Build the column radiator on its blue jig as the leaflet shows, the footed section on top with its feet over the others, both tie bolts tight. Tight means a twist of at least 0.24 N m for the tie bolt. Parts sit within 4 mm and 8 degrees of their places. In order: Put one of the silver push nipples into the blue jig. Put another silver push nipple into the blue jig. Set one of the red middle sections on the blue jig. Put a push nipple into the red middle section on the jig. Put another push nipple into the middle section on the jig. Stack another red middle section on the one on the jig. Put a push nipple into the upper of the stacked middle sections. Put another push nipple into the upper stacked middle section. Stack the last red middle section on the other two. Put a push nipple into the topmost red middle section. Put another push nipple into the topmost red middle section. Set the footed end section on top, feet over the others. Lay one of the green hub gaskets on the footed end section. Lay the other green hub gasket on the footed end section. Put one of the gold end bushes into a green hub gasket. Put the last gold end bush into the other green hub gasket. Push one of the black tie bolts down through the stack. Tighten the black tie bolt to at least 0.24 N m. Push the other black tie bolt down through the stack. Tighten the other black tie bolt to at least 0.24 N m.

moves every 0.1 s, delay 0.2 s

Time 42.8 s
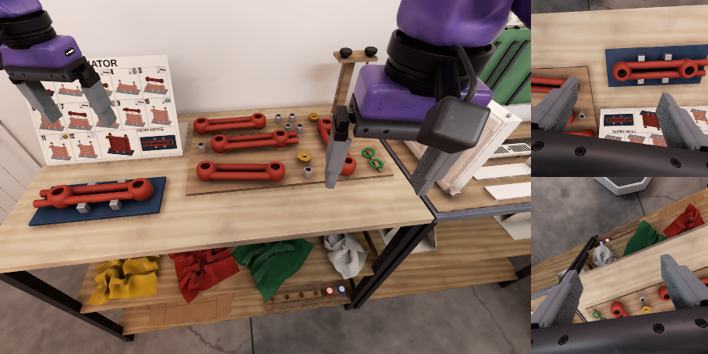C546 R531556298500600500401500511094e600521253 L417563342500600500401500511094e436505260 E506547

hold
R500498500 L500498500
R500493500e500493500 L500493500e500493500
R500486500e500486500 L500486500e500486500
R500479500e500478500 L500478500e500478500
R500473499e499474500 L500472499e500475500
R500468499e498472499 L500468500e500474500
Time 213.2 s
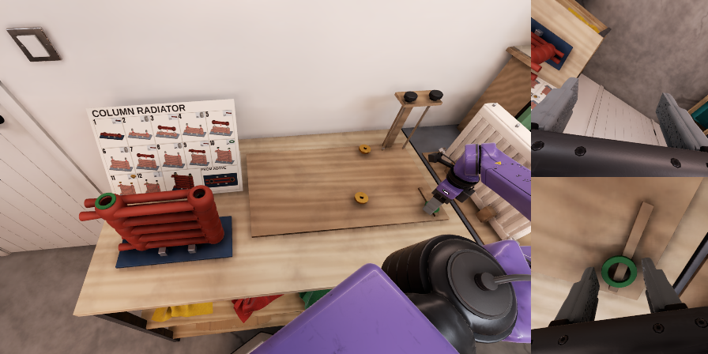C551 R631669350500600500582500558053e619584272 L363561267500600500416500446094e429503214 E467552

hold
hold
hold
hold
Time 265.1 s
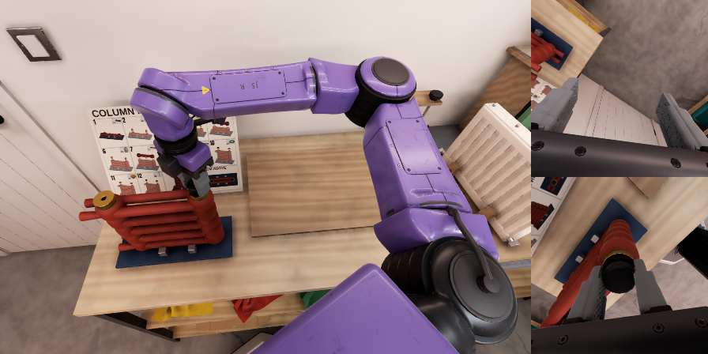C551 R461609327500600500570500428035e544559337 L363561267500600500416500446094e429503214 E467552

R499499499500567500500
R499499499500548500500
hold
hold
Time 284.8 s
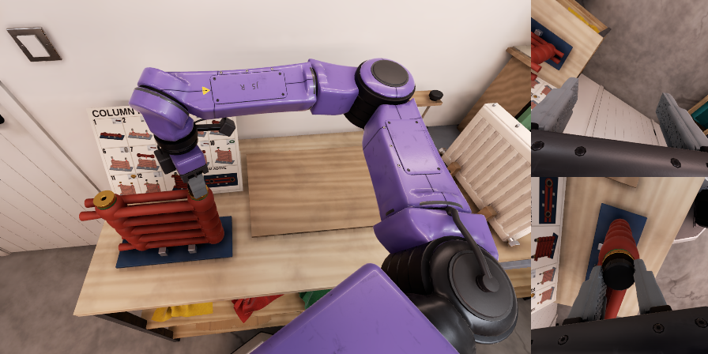C551 R461608326500600500551500414035e544559337 L363561267500600500416500446094e429503214 E467552

hold
hold
hold
R501500500500501500517
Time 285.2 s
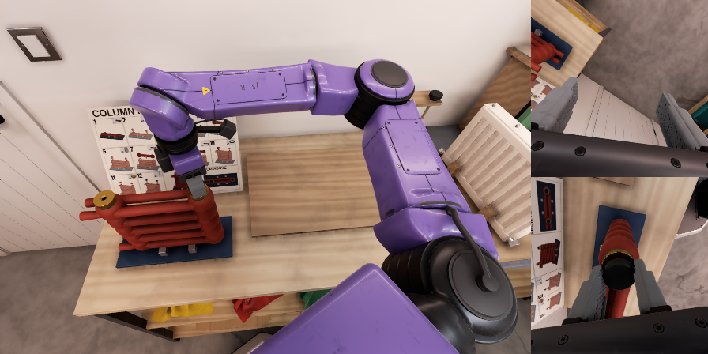C551 R461608327500600500545500411035e545559337 L364561267500600500416500446094e429503214 E467552

hold
R500500500
hold
hold
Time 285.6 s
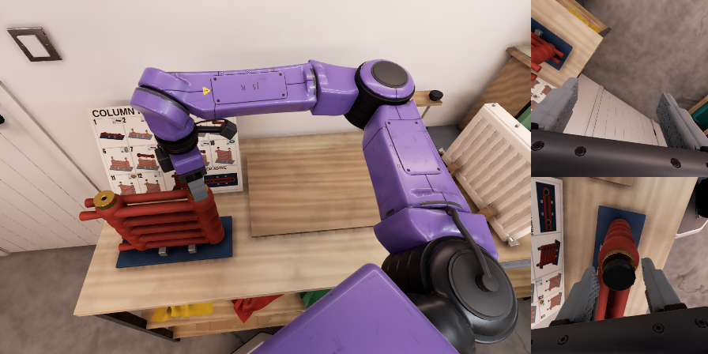C551 R462609327500600500545500411052e545559337 L363561267500600500416500446094e429503215 E467552

hold
hold
hold
R501486500500500499500
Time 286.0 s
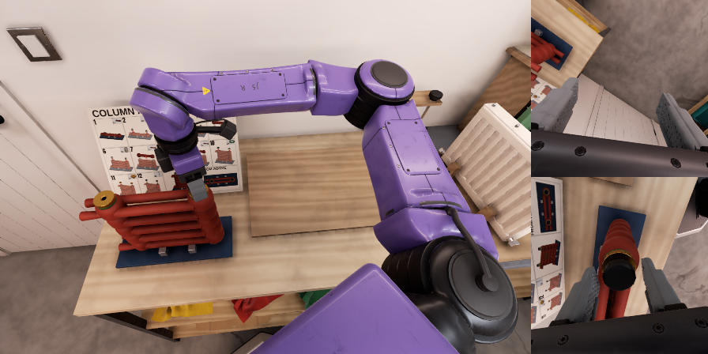C551 R461609327500600500545500410052e544559337 L363561267500600500416500446094e429503215 E467552

R501470500
R500450500501499497500
R501439500502498496500
R502432501503497494500
R506431503504497494500
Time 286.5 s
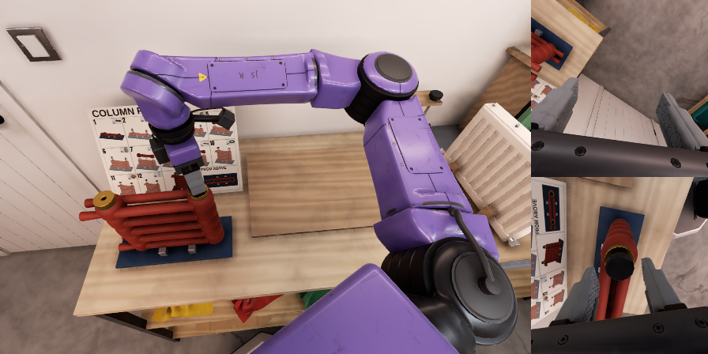C551 R462598327502600501545500411052e543551335 L363561267500600500416500446094e429503214 E467552

R516437512504497493500
R528446522504497493500
R541464533504497493500
R550480540504497493500
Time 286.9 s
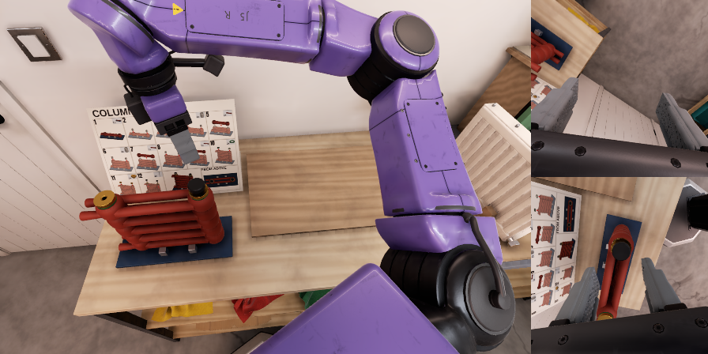C551 R465575329509599505548500412052e543536329 L364561267500600500416500446094e429503215 E467552

R555494545504497493500
R557500546504497493500
R557504546504497493500
R557504545504497493500
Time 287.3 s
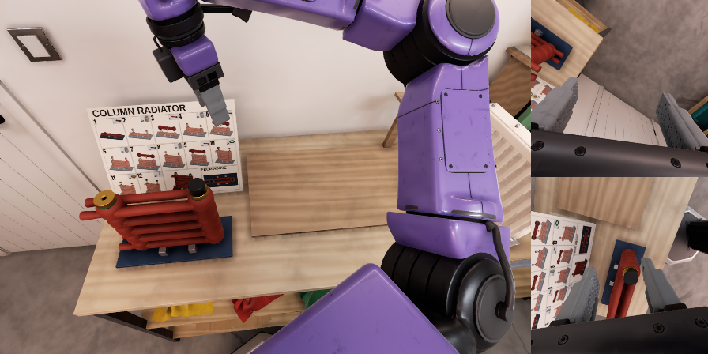C551 R481567342516598510552500414052e555531325 L363561267500600500416500446094e429503215 E467552

R558505543504497493500
R560505541505496493500
R562507539505496493500
R563507538505497493500
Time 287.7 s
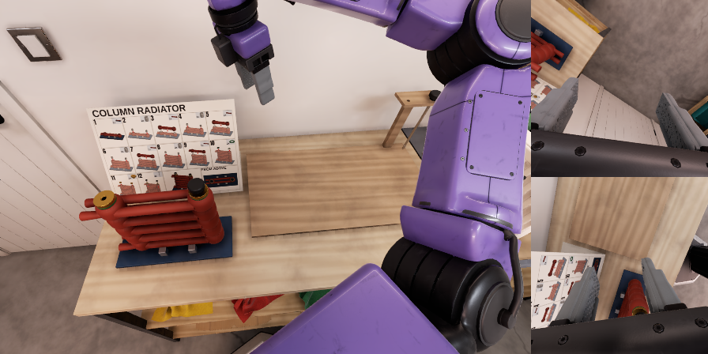C551 R501569357523596515555500416052e568532323 L363561267500600500416500446094e429503214 E467552

R563508536504497493500
R563508534504497494500
R564508533504497494500
R565508531505497494500
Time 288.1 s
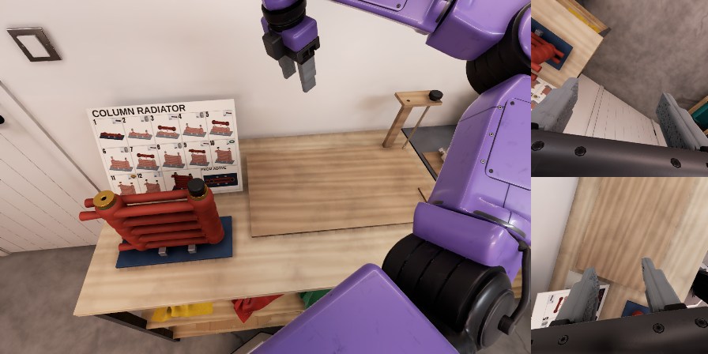C551 R522571370529593521558500419052e580536319 L363561267500600500416500446094e429503214 E467552

R566508530504497494500
R566509529504497494500
R566509529504498494500e528530492
R565510528504498494500e527540495
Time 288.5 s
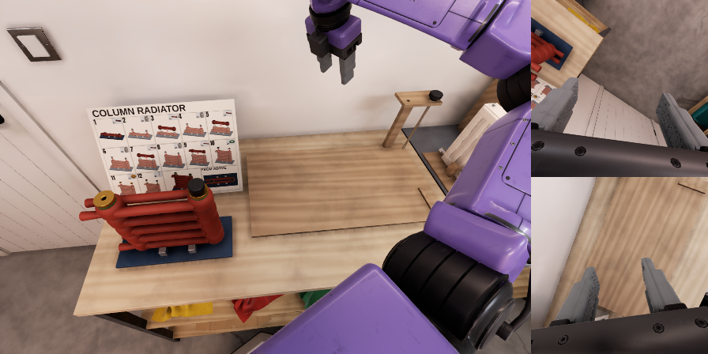C551 R545573381533591526561500421052e592542315 L363561267500600500416500446094e429503214 E467552

R565510527504498495500e524545497
R566510526504498495500e521546496
R567510525504498494500e517544495
R568510525505497494500e514542495
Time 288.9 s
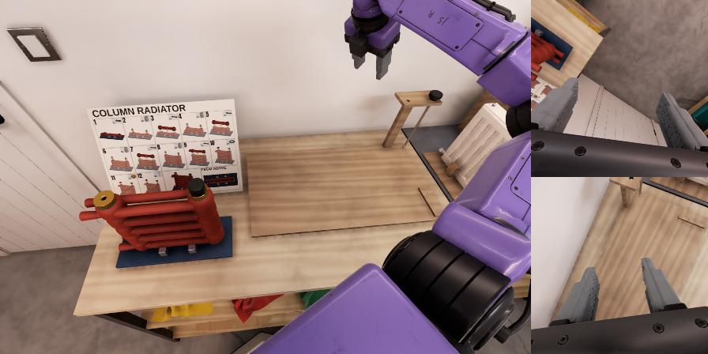C551 R567576390537588531563500422052e600556313 L363561267500600500416500446094e429503214 E467552

R568510525505497494500e511536494
R568510525505498494500
R568509524505498493500
R567510524505498493500
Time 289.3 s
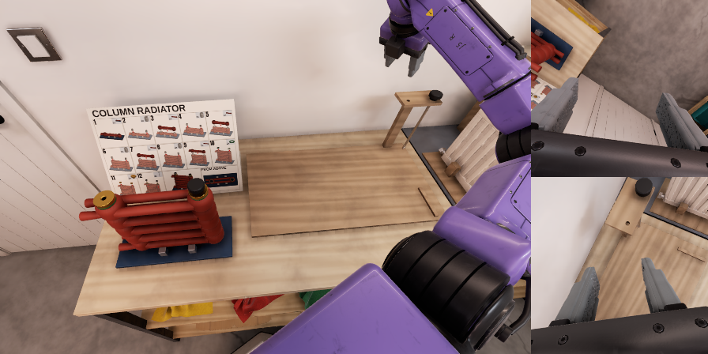C551 R590579398540584536566501425052e604569311 L363561267500600500416500446094e429503214 E467552

R567512524505497494500e505514493 Le500500500
R564517524505497494500
R557529522506497494500
R547539518507497493500
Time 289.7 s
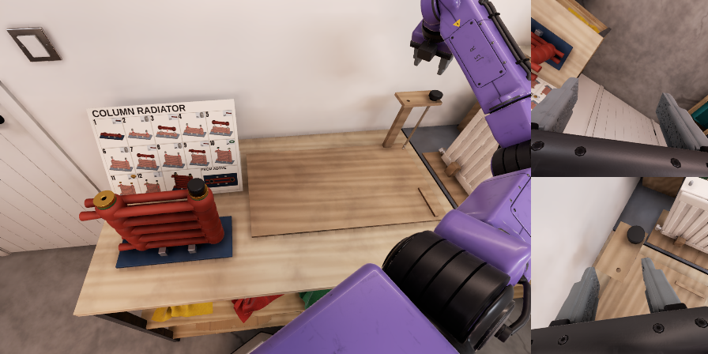C551 R613583406544579541568500427052e606574309 L363561267500600500416500446094e429503214 E467552

R531544512506497494500
R517540507505497495500
R506526503
R501513501
